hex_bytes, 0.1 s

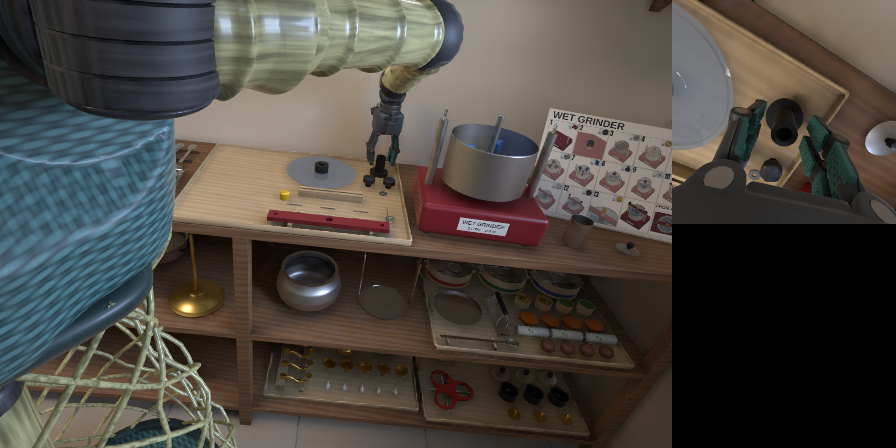R 193 519 1219, -1 100 0, 99 1 16, 55. Base. Camera 581, 5 54 84, 100 -10 0

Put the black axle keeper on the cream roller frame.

800800800800800800DD0800800800
